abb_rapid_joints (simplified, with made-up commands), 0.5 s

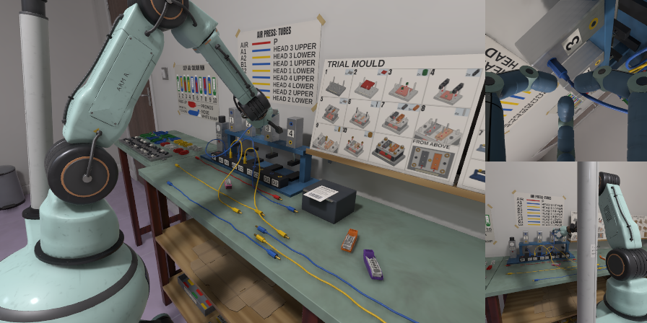R joints 2 17 111 114 44 109, 604 136 239, 71 60 -36, -70 62 -35, 20, tips 0 -19 132, 16 9 132, -16 9 132. Torso joints 202. Base. Camera -111 -610 438, 60 73 -34, 77 -64 -2
MoveAbsJ [2.0,16.8,111.2,113.9,43.7,108.8], v10, fine, tool0;
g_MoveTo 20.2;
Set_thumb [0.0,-18.7,132.5];
Set_index [15.5,8.8,132.4];
Set_middle [-15.5,8.7,132.2];
Set_torso [202.1];
Set_base [0.0,0.0,0.0];

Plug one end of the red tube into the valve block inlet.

MoveAbsJ [3.8,5.6,113.0,84.2,47.0,128.3], v300, fine, tool0;
g_MoveTo 19.7;
Set_thumb [0.0,-17.9,132.4];
Set_middle [-15.4,8.9,132.4];
Set_base [0.2,0.0,0.0];
